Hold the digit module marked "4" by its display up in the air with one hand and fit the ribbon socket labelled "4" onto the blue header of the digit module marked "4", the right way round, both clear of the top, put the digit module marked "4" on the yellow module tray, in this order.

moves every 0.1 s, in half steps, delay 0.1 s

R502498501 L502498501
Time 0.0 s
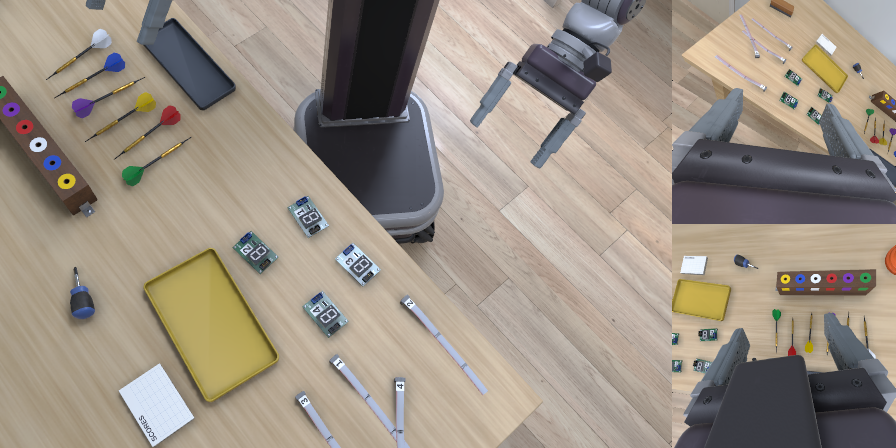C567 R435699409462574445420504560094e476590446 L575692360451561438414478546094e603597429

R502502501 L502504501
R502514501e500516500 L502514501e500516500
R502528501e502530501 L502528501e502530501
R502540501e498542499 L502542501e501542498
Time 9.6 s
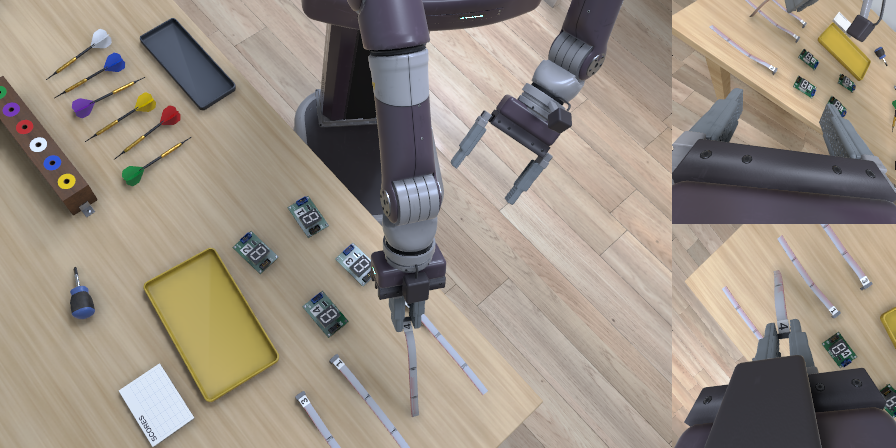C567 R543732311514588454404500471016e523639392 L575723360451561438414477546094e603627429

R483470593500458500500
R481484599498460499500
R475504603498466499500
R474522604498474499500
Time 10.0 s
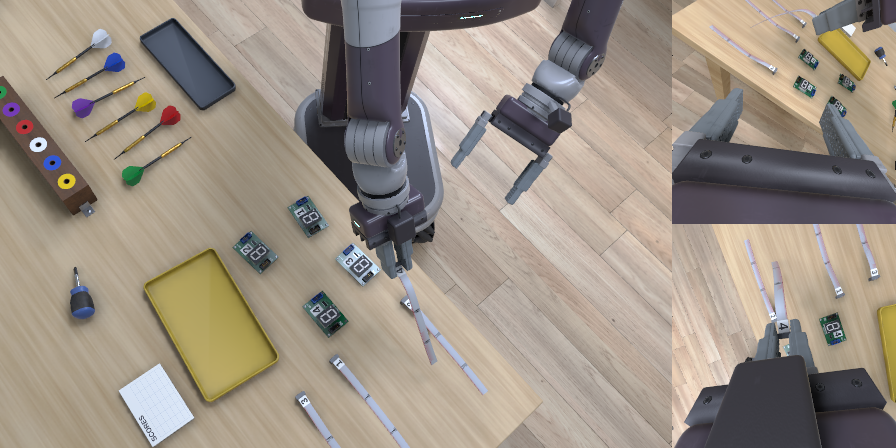C567 R540728328526587458415500448016e518630402 L575723360451561438414477546094e603627429

R472540600
R472552595
R469566588
R470578581
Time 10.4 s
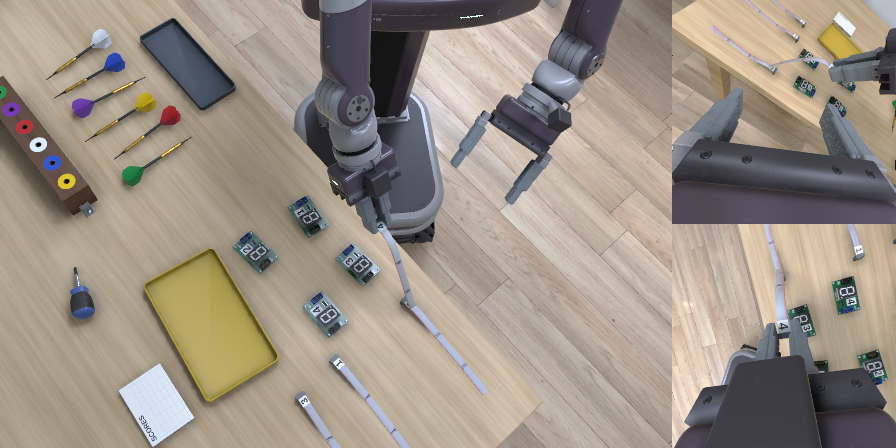C567 R533739351530587460419500441016e512635418 L575722360451561438414477546094e603627429

R469588572e485560532 Le501500498
R470588561
R473578545e487546490
R478566534499500502500e492530471
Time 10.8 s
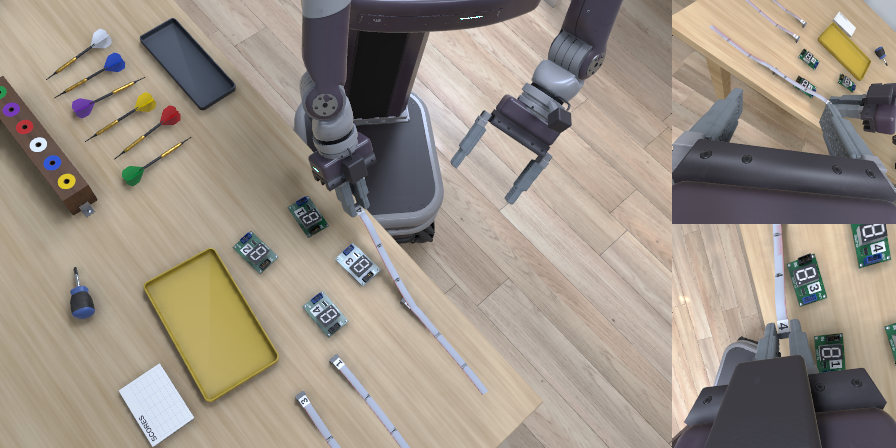C567 R527757364530587460419501441016e509647422 L575722360451561438414478546094e603626429

R484548523e494522472
R490530513e496516482
R497512508
hold
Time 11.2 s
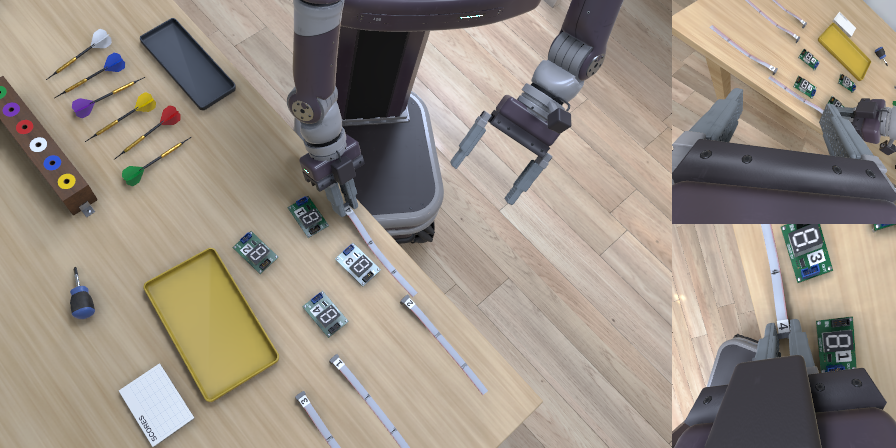C567 R525765367530587460419500441016e508651418 L575723360451561438414478546094e603626429

R500498503
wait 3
R502498501
R503498500
hold
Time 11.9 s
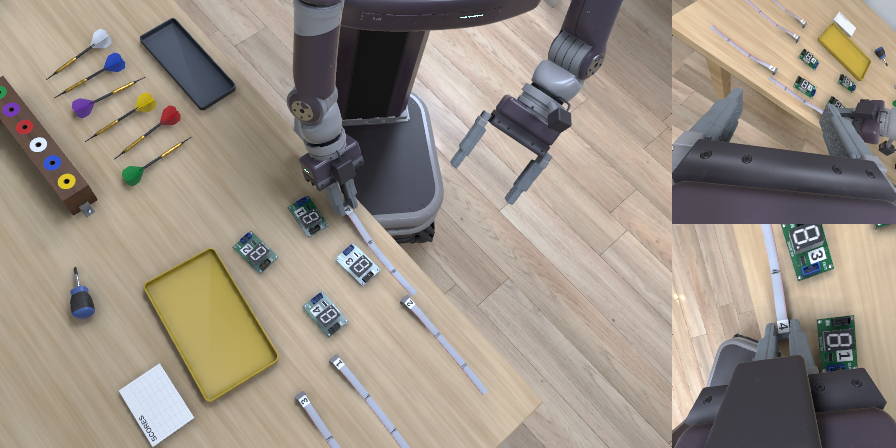C567 R525765367530587460419500441016e508651418 L575723360451561438414478546094e603626429

hold
hold
R499502502
R499506502
R500508503e501506493
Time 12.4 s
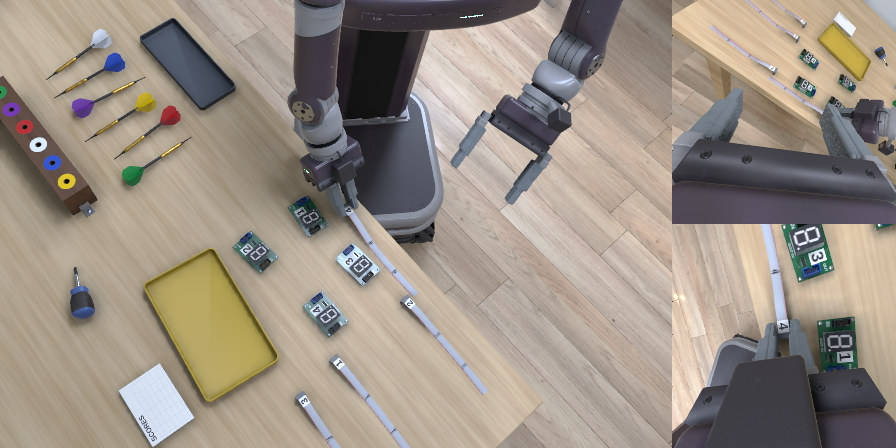C567 R525765367530587460419500441016e509651418 L575723360451561438414478546094e603626429

R500510503e500506490
R500510500e500506490
R500508500e499506492
R499498502e500500503
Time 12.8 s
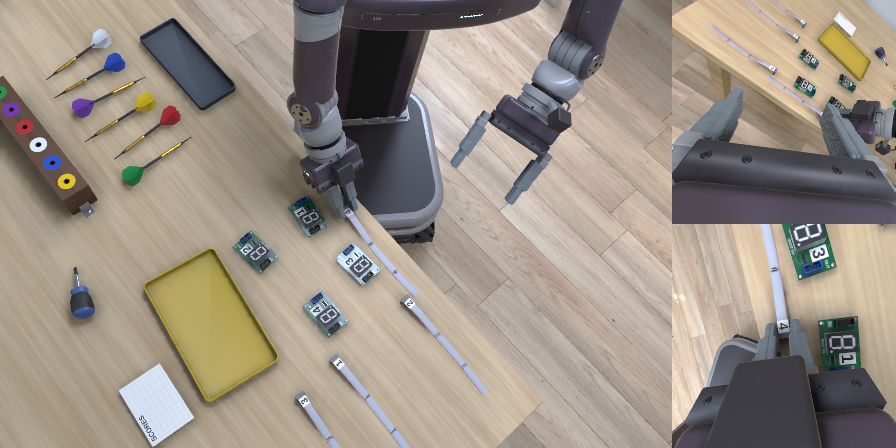C567 R525767367530587460420500441017e508652416 L575722360451561438414478546094e603626428

hold
hold
hold
R502498501
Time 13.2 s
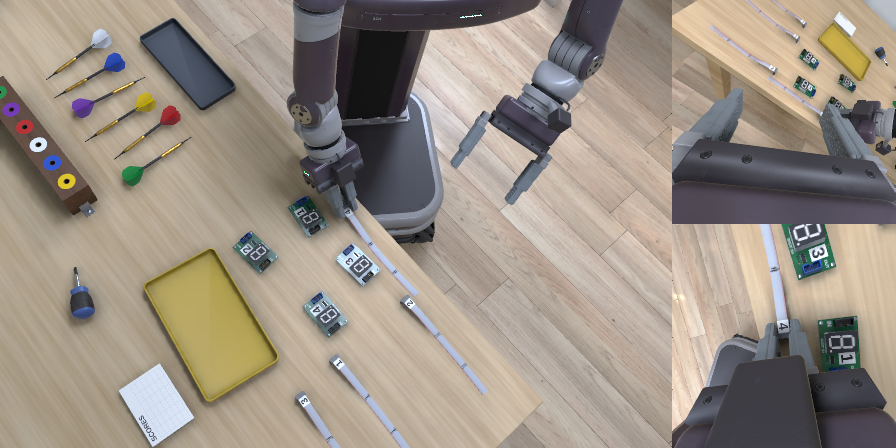C567 R525767367530587460420500441016e508652416 L575723360451561438414478546094e603626428

hold
R500498503500500500515
hold
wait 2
R500488500
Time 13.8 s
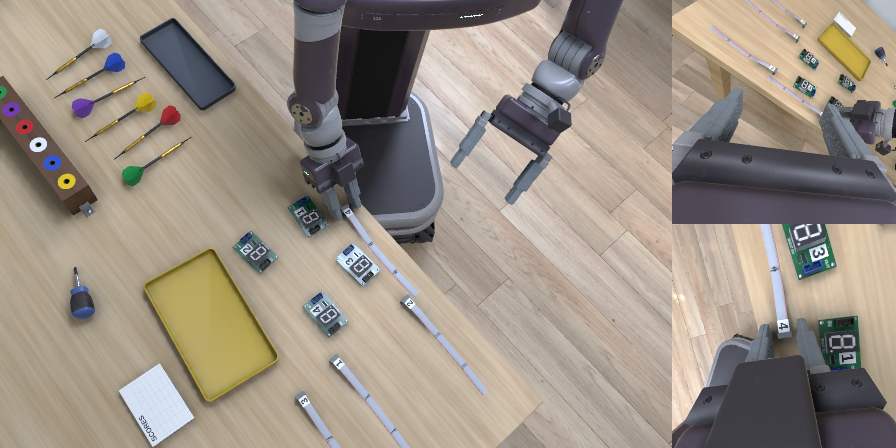C567 R525767367530587460420500441031e509652416 L575723360451561438414478546094e603626428

R500468497
R499448489504508495500
R498432473509524489500
R497434462516542482520
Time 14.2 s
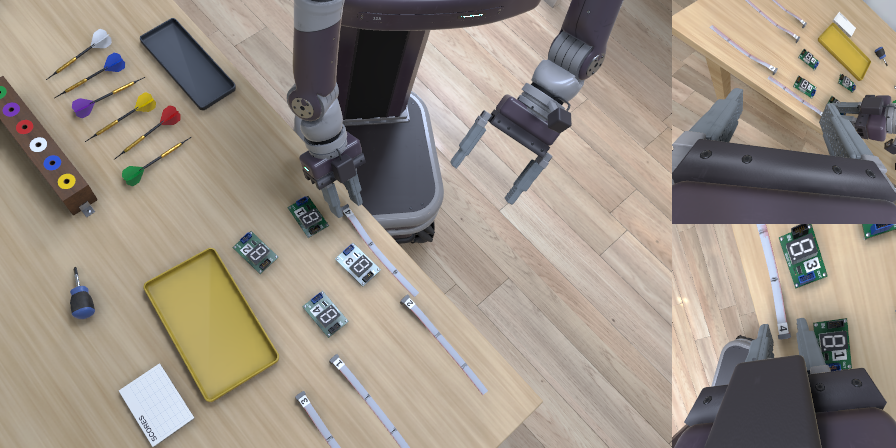C567 R525757364529587460415505448031e508643416 L575722360451561438414478546094e603626428

R496450459523554477500
R495466458525560474500
R495476458524562473500
R495480458523562474500 L492504504504498501460
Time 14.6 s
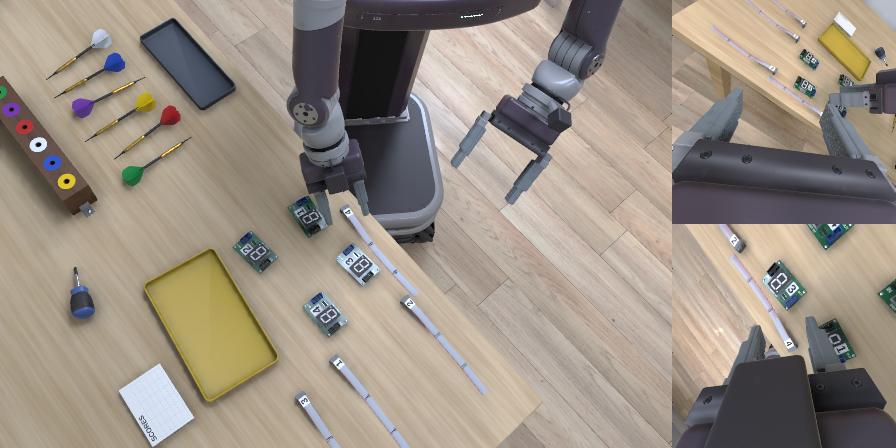C567 R524750356528588463404524484051e508636409 L575723360451561438414478546094e603626428

R496484459523564474500 L479512507512496501460
R495488461523564474500 L461522508523494503460
R495490458524566476500 L444530510536488506500
R493492457524566476500 L433534511546484506500
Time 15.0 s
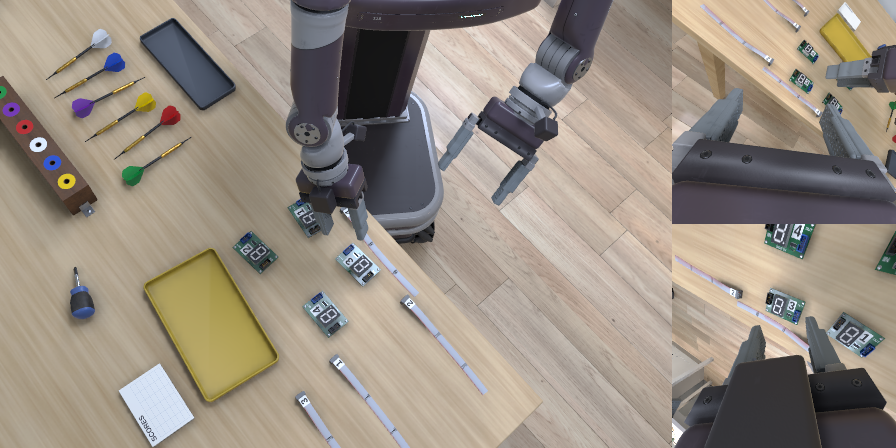C567 R523747347527590465414539534051e508633399 L569726361452567444413471539091e601626427

R495494458521566476500 L433532511549482505460
R495494458521566476500 L436528511550482504500
R496496459520566478500 L440526512550480504500
R496498459522568479500 L441526510550476501500
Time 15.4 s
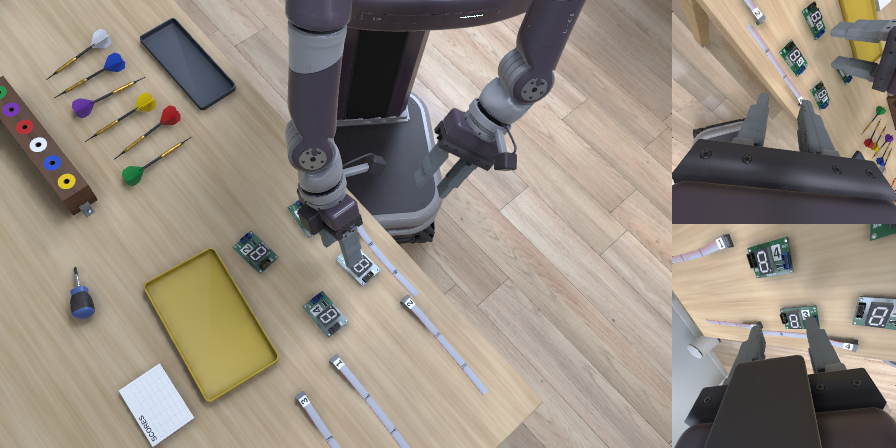C567 R521746338526591468449541575051e508633392 L554733363456583466410458514036e591626418

R497500462520564480500 L445524508547476499500
R497502462519564479500 L447522509545476497500
R497504462519564479500 L448524508548476494500
R497506462520568480500 L448526508549474493500
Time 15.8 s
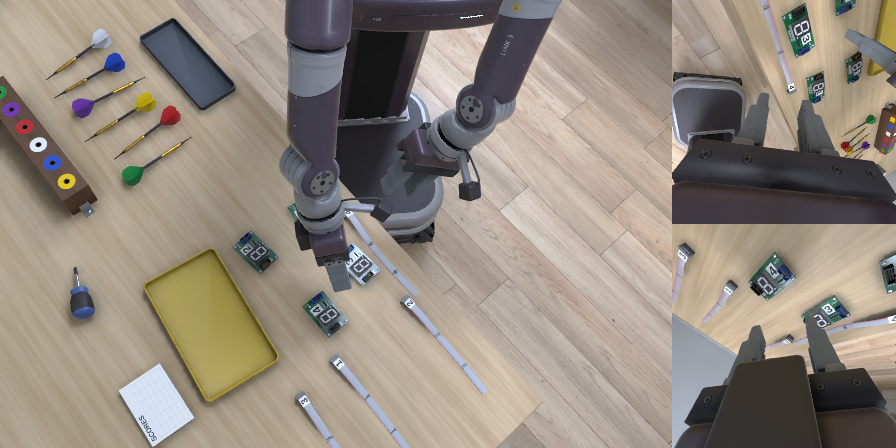C567 R520748328525592470502530595051e507638387 L541740364462592493410461479036e579631407

R497510462520570480500 L453532509550474488500
R498514463520568480500 L454534510548474487500
R497516465520568480500 L455540508547472486500
R497518468518564484500 L458544508542474485500
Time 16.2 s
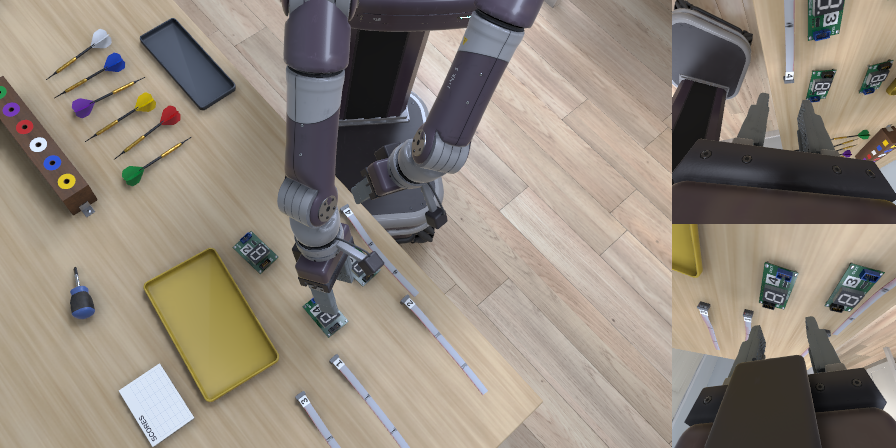C567 R519751321523593473546514588051e508643384 L532747366469594518413480455036e573642402

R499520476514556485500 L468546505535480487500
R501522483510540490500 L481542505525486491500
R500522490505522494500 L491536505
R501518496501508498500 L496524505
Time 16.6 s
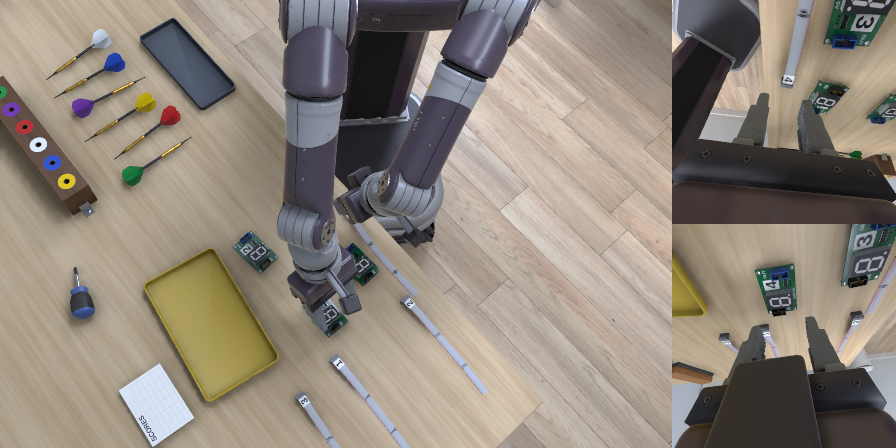C567 R519756316522594475575500566051e508650380 L526756366475590536419501441036e567662396

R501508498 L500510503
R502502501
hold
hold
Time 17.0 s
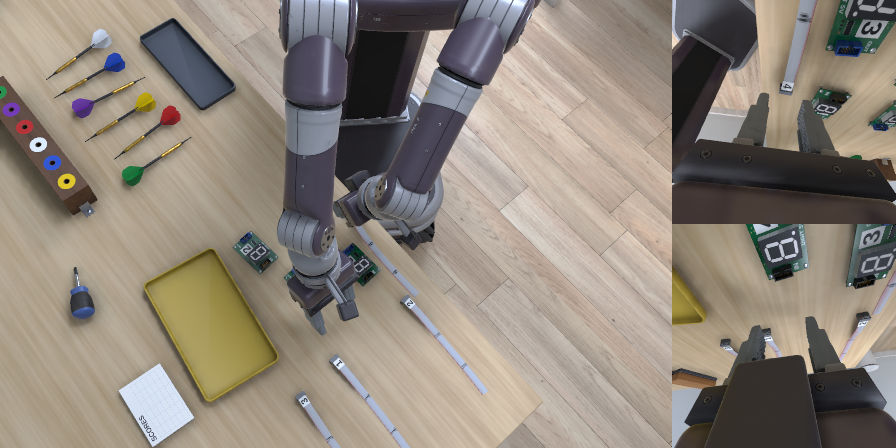C567 R519758315522594474576500565051e507653379 L525759367474590535419500441036e566665395

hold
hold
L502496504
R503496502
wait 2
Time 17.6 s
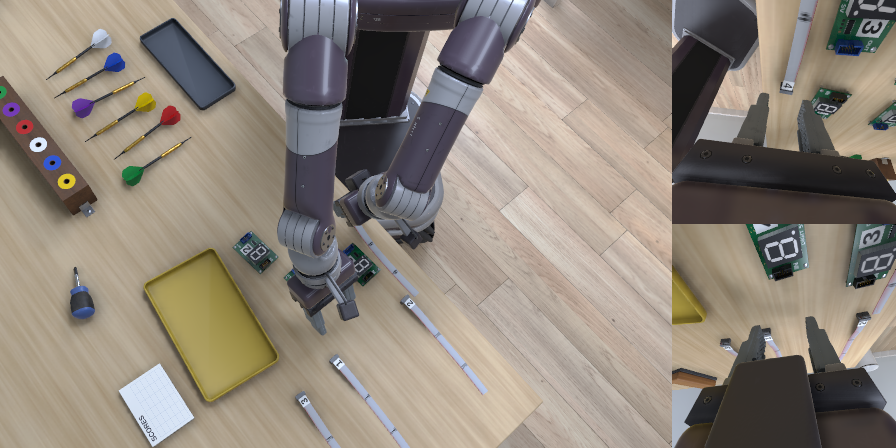C567 R519758315522594474576500565051e508653379 L525759367474590535419500441036e566665395

hold
R498498509502500501500 L503504500
R492500517503498505500 L504508498500502500500
R486502527511496511500
R486504535518494516500
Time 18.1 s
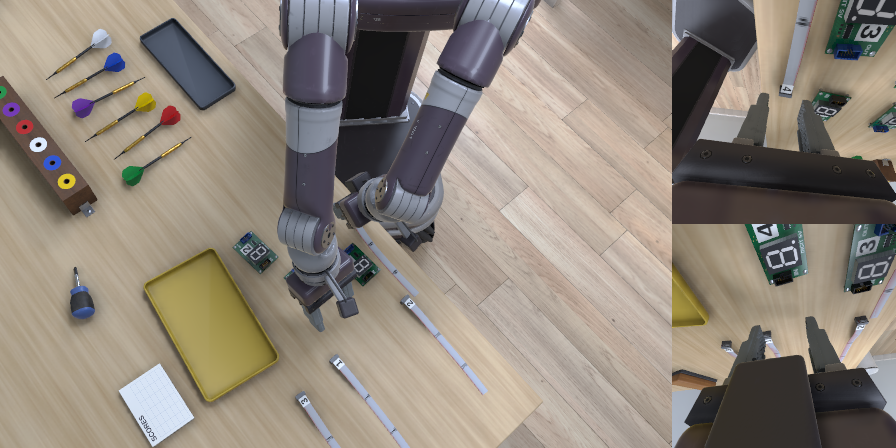C567 R518758317520595476575500566051e508652379 L526760366474590536419500442036e566666395

R484506536521492522500
R483506535523490523500
R483508535524490524500
R483512532523490523492 L502502501
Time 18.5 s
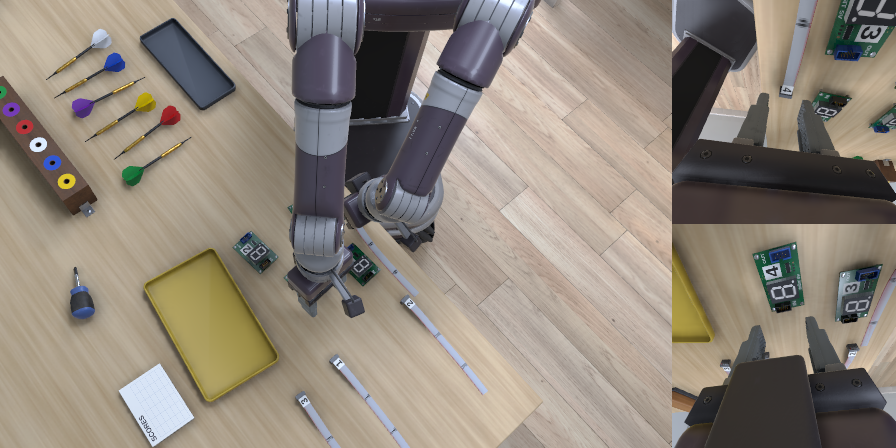C567 R513760325505600494570501571051e510654379 L526760366474590535419500442036e566667395

R484520530516494515500 L502514501
R486524527508498506496 L503526500500500500491
R491524518 L503524500
R497520510500500503500 L503518502
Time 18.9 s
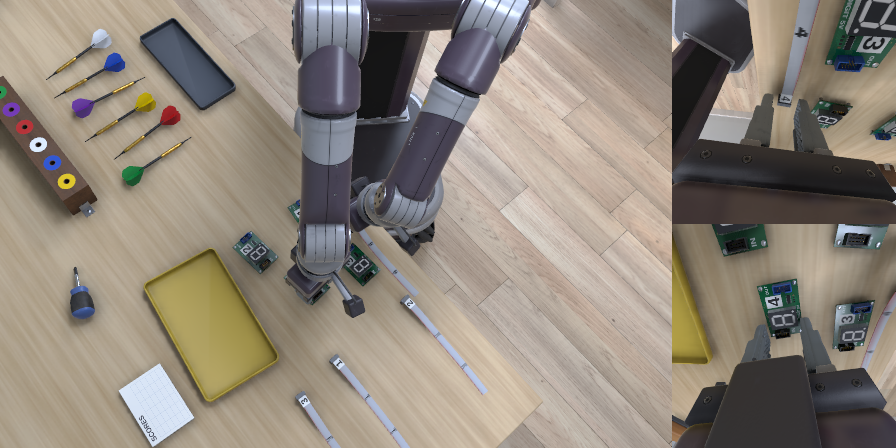C567 R510764330498600502568500573039e511656378 L526764366475590536419500442027e566670394

R501514506 L503512502
R502508504 L502508504
L500502503
R502498501
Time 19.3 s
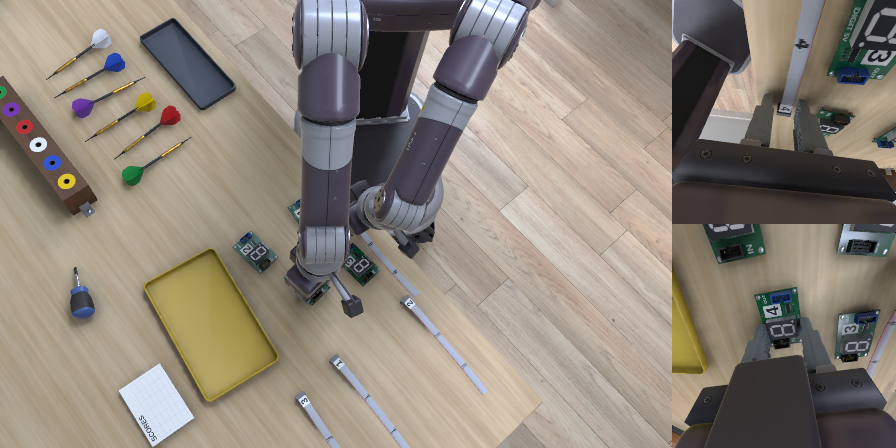C567 R510767331497600502568500573039e511658377 L526766366475590536419500442027e566672394

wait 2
L500496503
R502498501500500500460 L500494503500500500473
L500494503
hold
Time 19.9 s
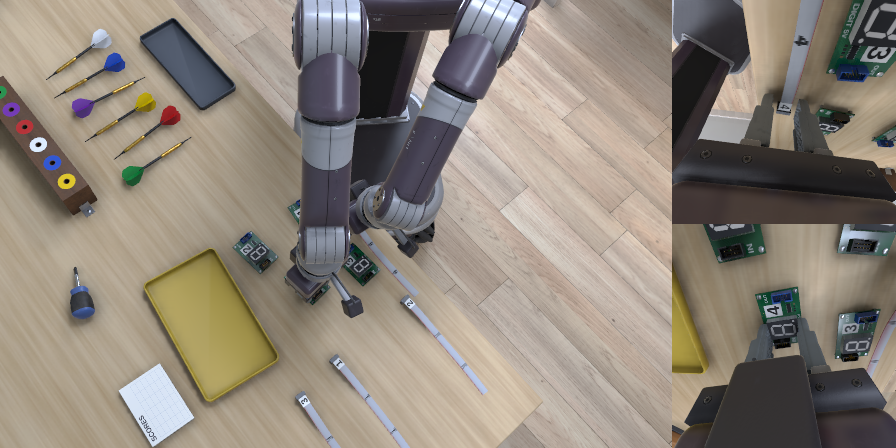C567 R510767330497600502568500573033e511658377 L526766366475590535419500442027e566672394

hold
hold
hold
hold
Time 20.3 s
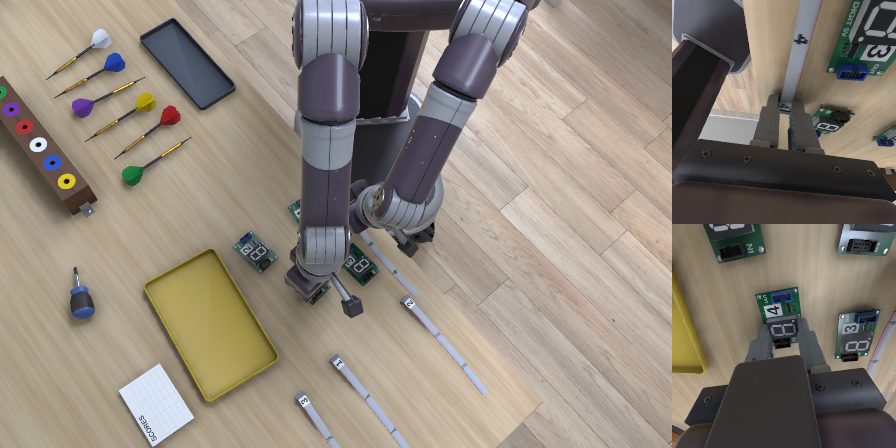C567 R510767330497600502568500573033e511659377 L526766366475590536419500442016e566672394

hold
R497486500 L512482507
R494470498500498497500 L523462513499498502500
R492448494495480496500 L536442516497484500500
R491434493491456498500 L546432519497466498500
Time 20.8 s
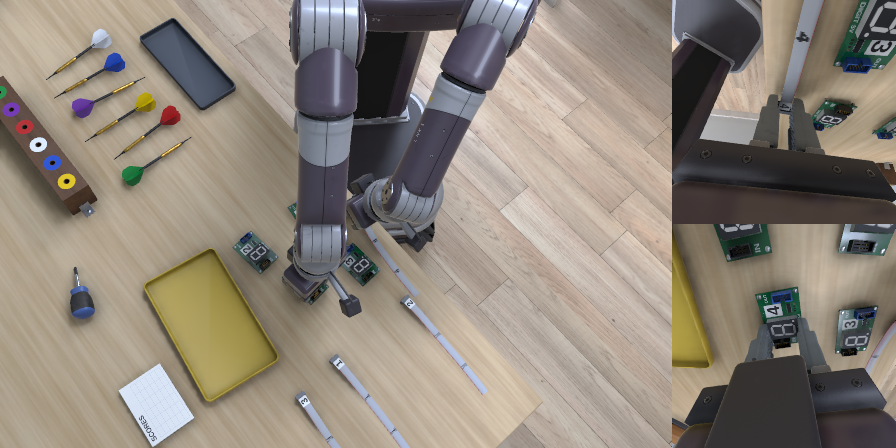C567 R509762329499600501564500577033e510654379 L530759368472590533422499438016e569661395

R492432494482438501500 L547432514497452498500
R495442496473430505500 L541444512498444496500
R498446496470428509500 L536454506500440497500
R501448496472428513500 L532462502500438497500
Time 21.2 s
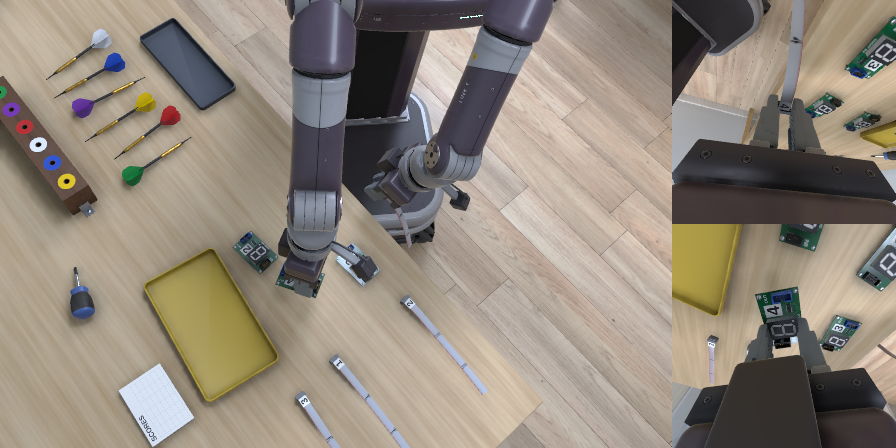C567 R508750328500599485525514596033e509644383 L538748370464591520447498415016e575645399

R505452497471428518500 L531466499501438498500
R510454497470428522500 L530468498502438501500
R511458499470432525500 L527474498502442504500
R513460500472436526500 L524478499499448507500
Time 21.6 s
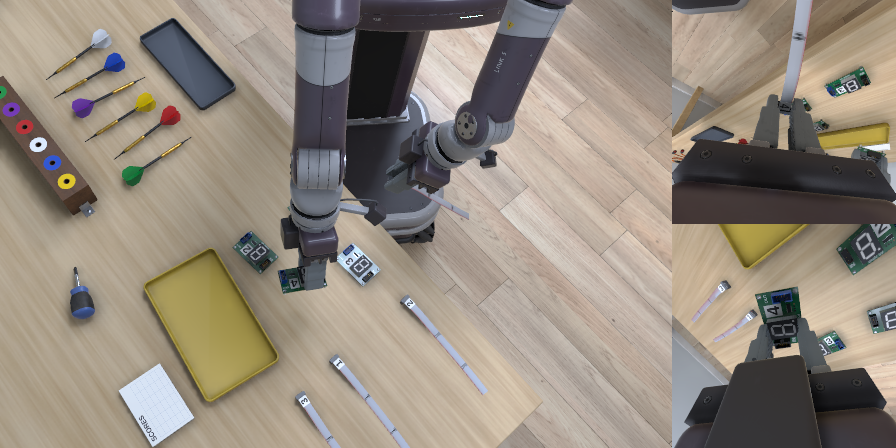C567 R509740327500593464471535589033e509633391 L544741369458591502491499400016e581633405

R514464501472436529500 L521478496491466508500
R517464501471436533500 L522478494479490507500
R520466503469436539500 L523478493466508504500
R522468504468436544500 L525478491456518504500e520480520
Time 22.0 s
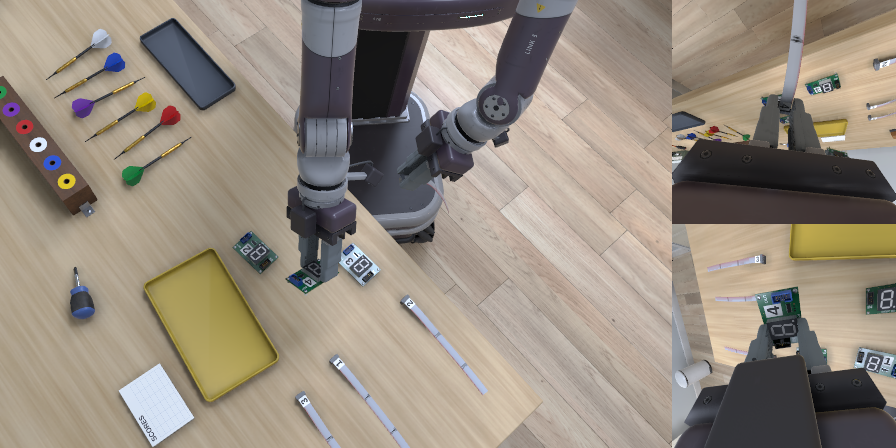C567 R513732326502582442422537550033e511625397 L549736367453587483509485402016e586626411

R525470504471436546500 L527478488452516503500e520488513
R528472504472438549500 L527478485452512506500
R528476504471440551500 L525480481453506509500
R529478505469442552500 L524480479454502510500
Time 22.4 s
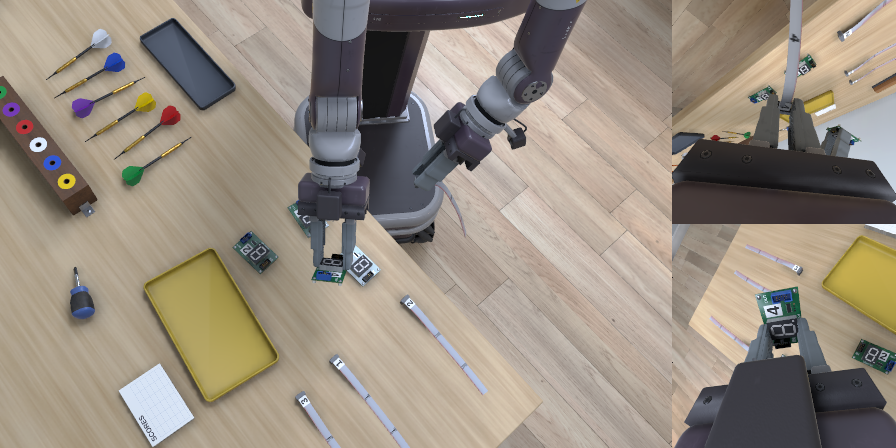C567 R517727327504570429401514508033e513624399 L553733365448577462501457410016e590624413

R533480506468446557500 L523482477459496511500
R533484506467448558500 L517482478463490509500
R532486507466452560500 L514486478467482510500
R532488507466456560500 L510488480470478509500
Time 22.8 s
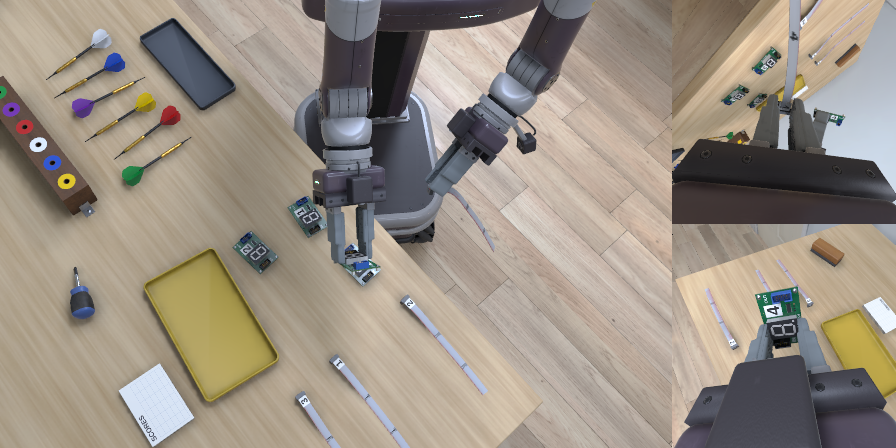C567 R524723328509555417409470470033e516625399 L558729360446559440509433426016e593628412

R534492509466458562500 L509490482473476509500
R534494509465462564500 L506492482474474507500
R532494507465466567500 L504492482475474506500
R531496506467470568500 L504492482473474505500
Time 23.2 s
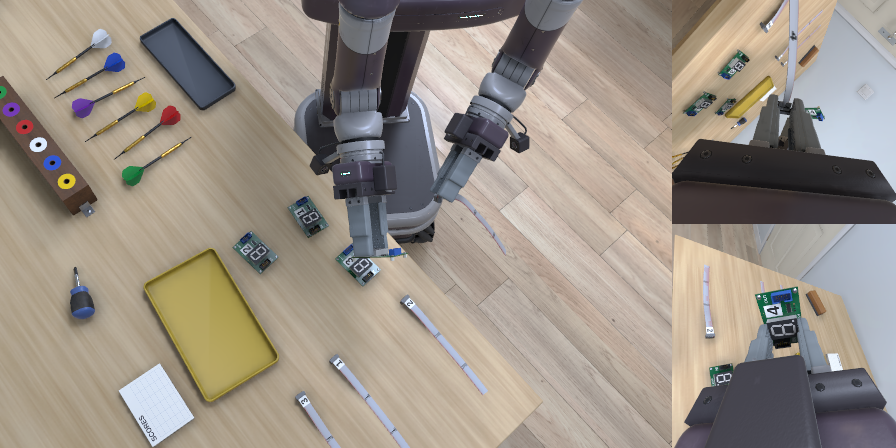C567 R531721329514539409446426460033e520630396 L560727355455542421526421444016e589634410

R529496508470474568500 L500492480472476506500
R528498509473478567500e530532478 L497494478472478506500e475530493
R527498508474480569500e530528485 L493492474469480507500e457554489
R525498507477482571500e526524493 L488492473468482508500e454560484
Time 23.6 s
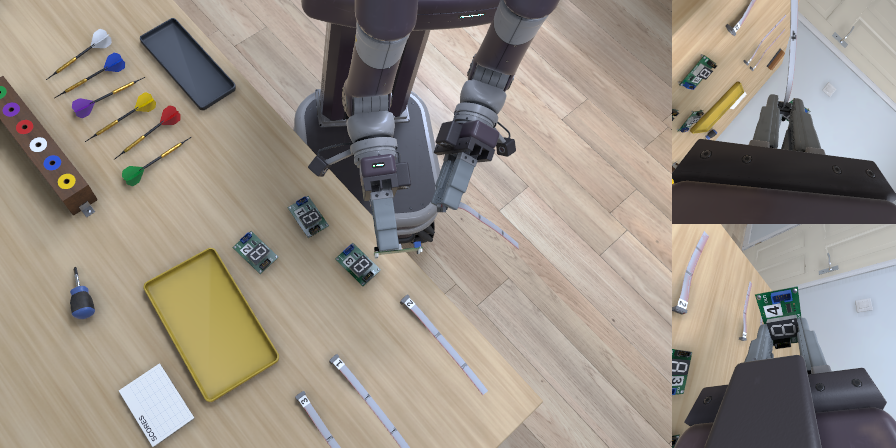C567 R537721330515526405497404473033e526636392 L560726350468524408536413465016e581643409

R519500505481486566500e521518496 L482494471469486507500e458560485
R513498505488490554500 L475492470474494507500
R511498506493494535500 L474494475482498506500
R508498503496498515500 L475494480492502504500
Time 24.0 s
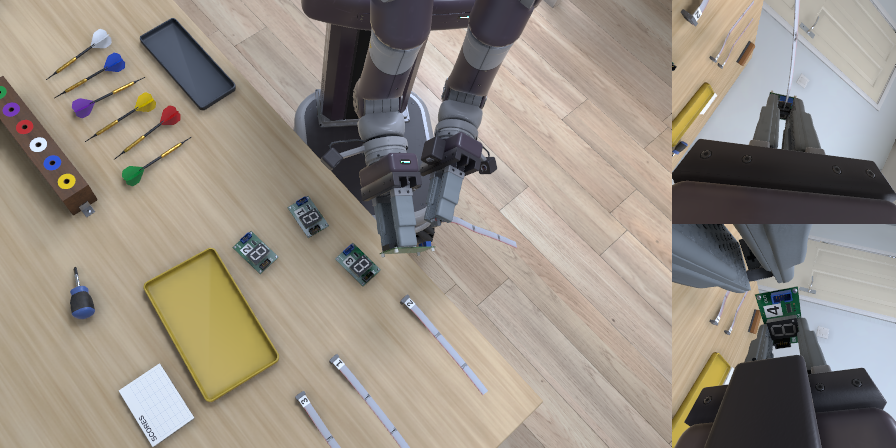C567 R541721331514522403543411486033e532640392 L556725343476502403543410488016e572656405

L481496488
L490498497500502500500
R500498503500498500500 L497498500
hold
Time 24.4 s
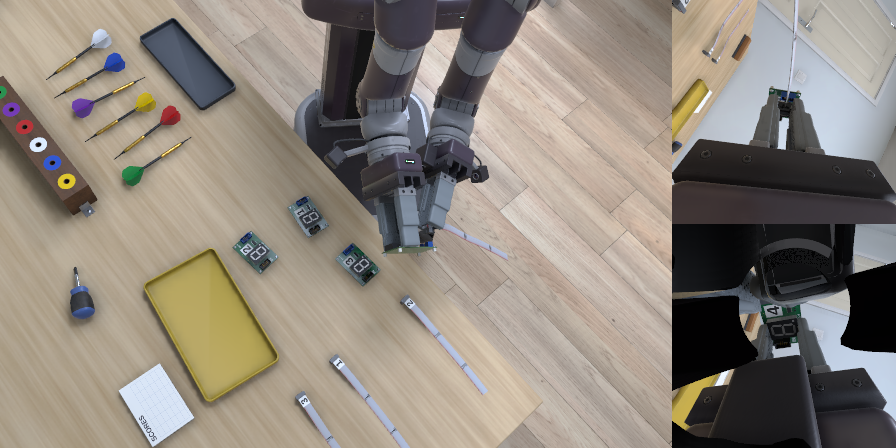C567 R542721331515521403545411487033e532640392 L554724341475501403543410488016e571656405

hold
L500498503
hold
hold
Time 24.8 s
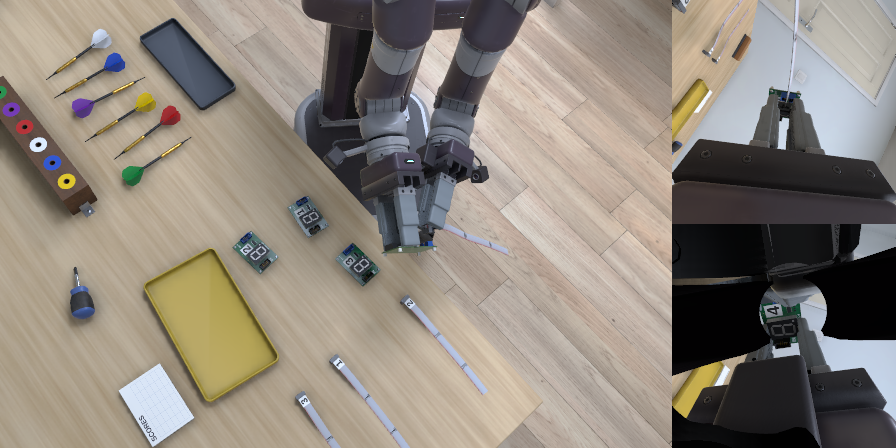C567 R542721331515521403545411488033e532640392 L554724341475501403543410488016e571656405

hold
hold
L500496497499500502500
L496492492
L493490489499502502500
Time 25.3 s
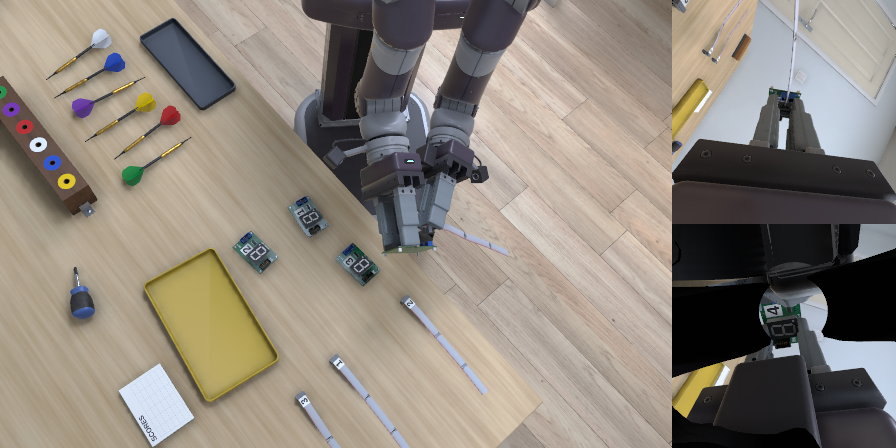C567 R542721331515521403545411488033e532640392 L553724341475500403543411489016e571656405

L493490489
L496492492
L497494495
hold
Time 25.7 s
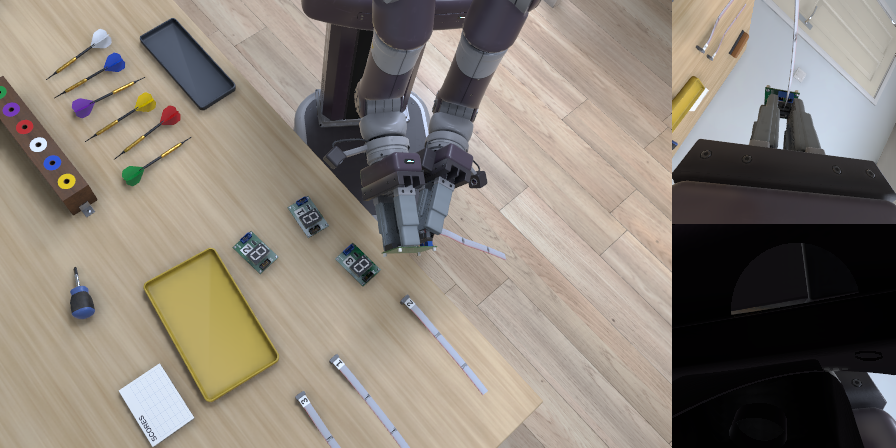C567 R542721331515521403545411488033e532640392 L552723338474500403544411489016e572655405

hold
L500496500
hold
L500498500500500500500
L502498501499502502500
L503500502499506502500
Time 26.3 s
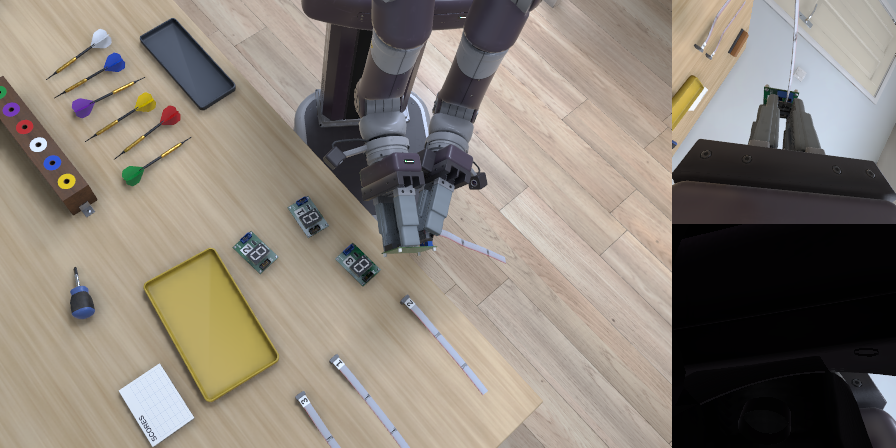C567 R542721331515521404545411487033e532640392 L552722338473499404544411489016e572656404

L503500502497506500500
L502500504497506500500
hold
L500498503
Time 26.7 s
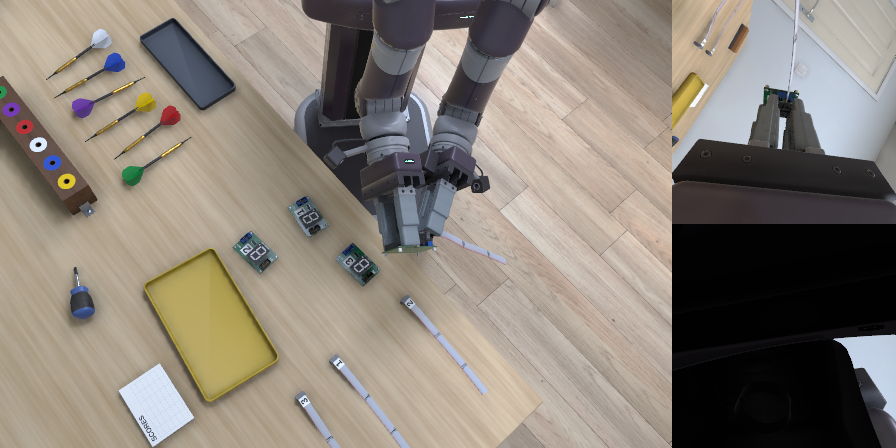C567 R542721331515521403545411488033e532640392 L552722338470497405544411488016e574656403

hold
hold
hold
L500498500499498502500
L501498498
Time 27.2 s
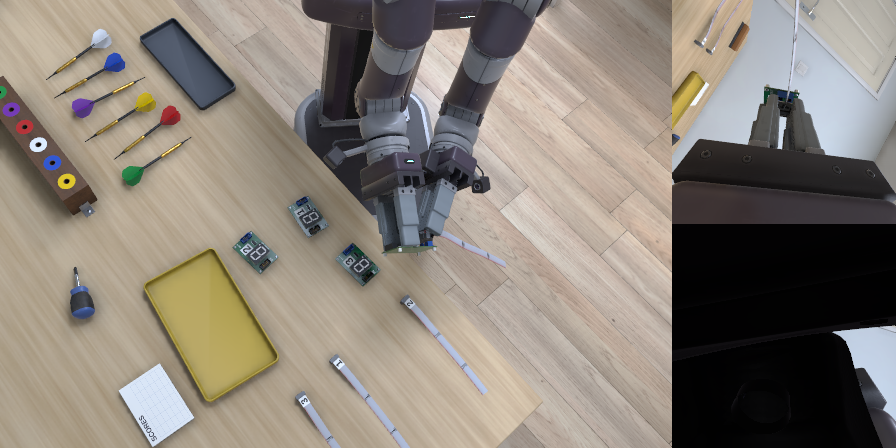C567 R542721331515521403545411488033e532640392 L552722338469497405544411488016e574656403

L501498498498498499500
L501498498
L500500497
L502500497
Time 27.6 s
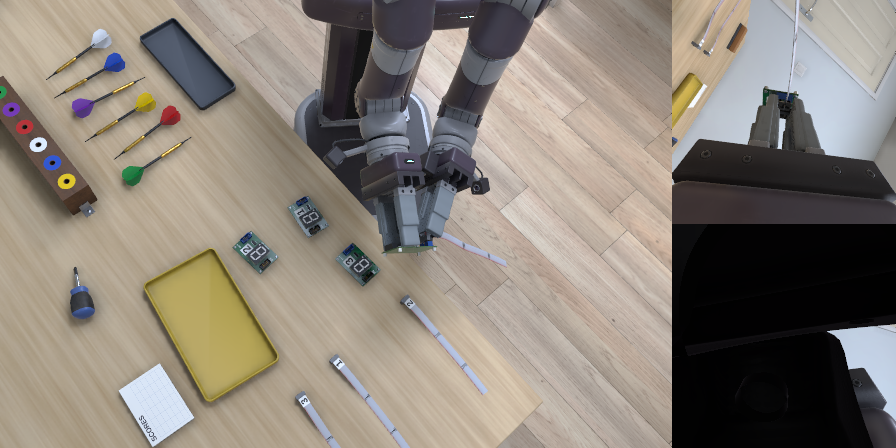C567 R542721331515521403545411488033e532640392 L552722337471497404544411490016e574657403

L502498497501500506500
L501496498498498509500
L500496500499498504500
L498498499501500496500
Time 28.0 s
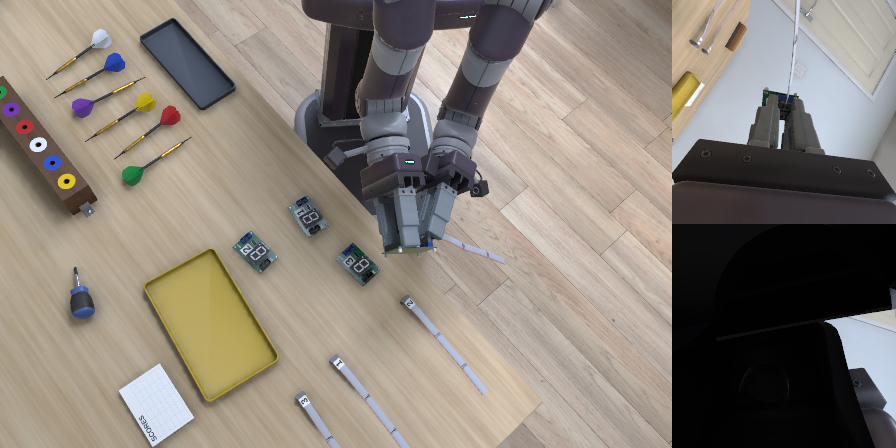C567 R542721331515521403545411488033e532640392 L552723336471495404547412490016e574658403

L498500499500502490500
L500502500501504488500
L503500500502502494500
L504498498500500500500
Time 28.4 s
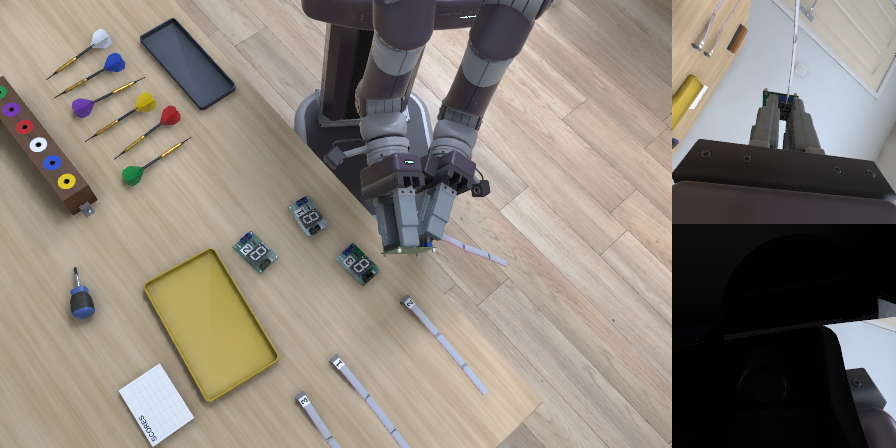C567 R541721331514521403545411487033e532640391 L552723336469498405542410489016e575657403

L504498498499498507500
L502498497498496509500
L501498496499498502500
L501500496501500493500
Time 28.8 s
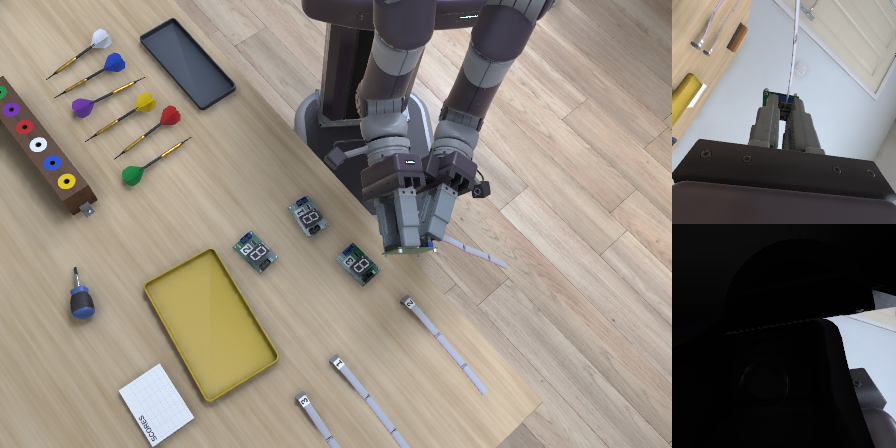C567 R542721331514521403545411487033e532640392 L552723336470496405546412490016e574658402

L501500496501500496500
L502500497502498501500
L502498497500498503500
hold
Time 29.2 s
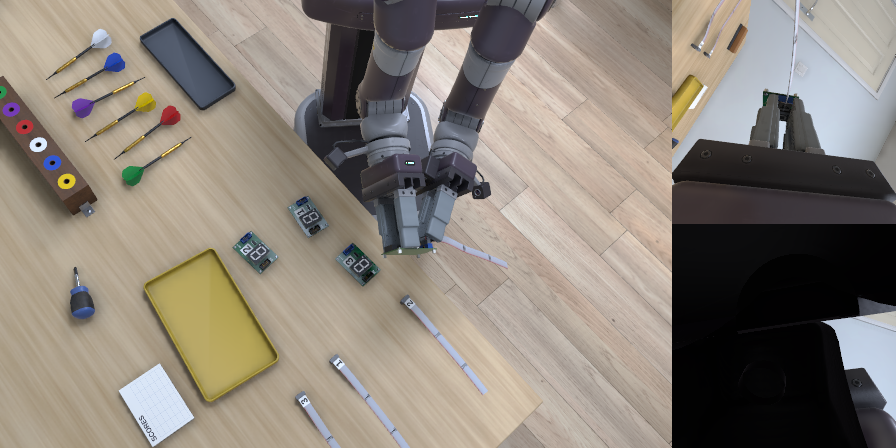C567 R542721331514521403545411487033e532640391 L552723336470497405544411489016e574657402

hold
L501498496494496498500
L502498494490494497500
hold
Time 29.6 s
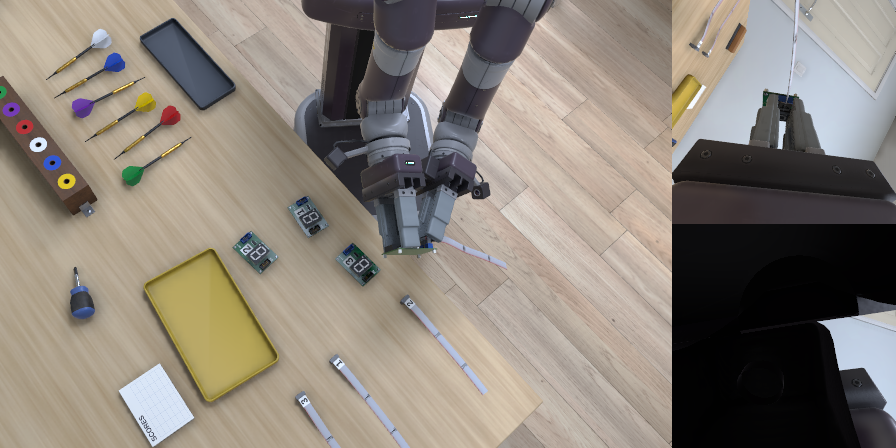C567 R542721331514521403545411487033e532640392 L552723335471494404544410493016e574660402

hold
L502498497510504503500
L502498497521508506500
L502498497518506504500
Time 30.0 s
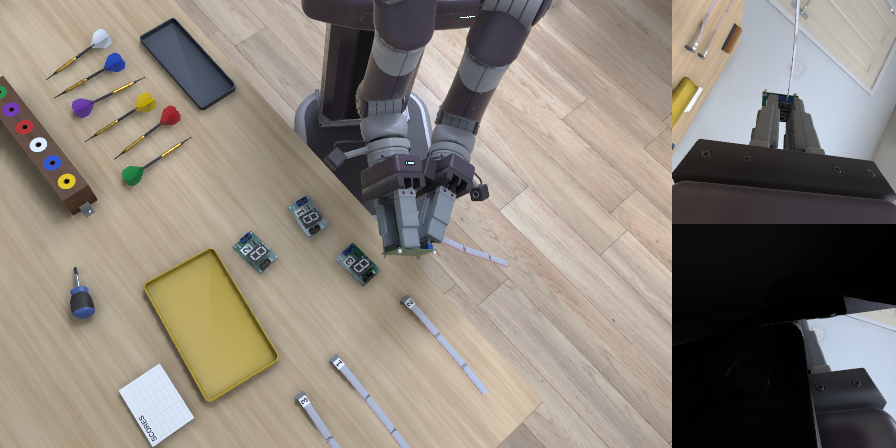C567 R541721331514520403544411488033e532640391 L552723335470497405544411489016e576656402

L502498497504500501500
L501498496490494497500
L500498497479490494500
L500498497482492496500
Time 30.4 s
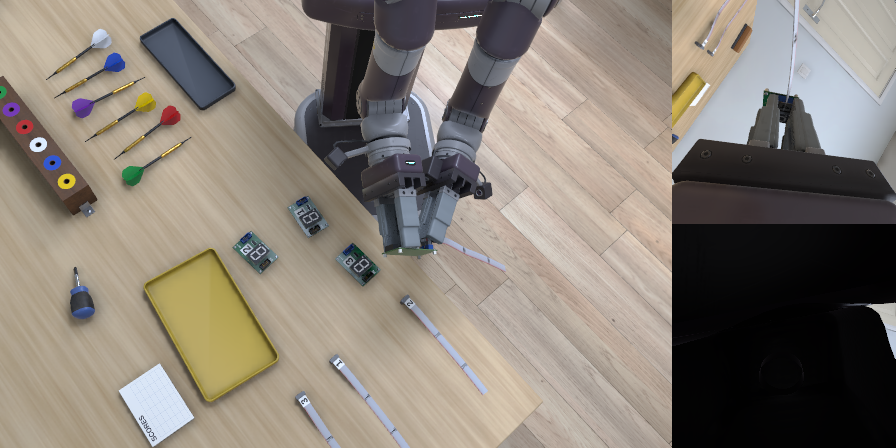C567 R542721331514521403545411487033e532640392 L553723335470497405544411489016e574659402

L501498498494496498500
L501498498504500501500
L502498497510504503500
L502498497509504502500
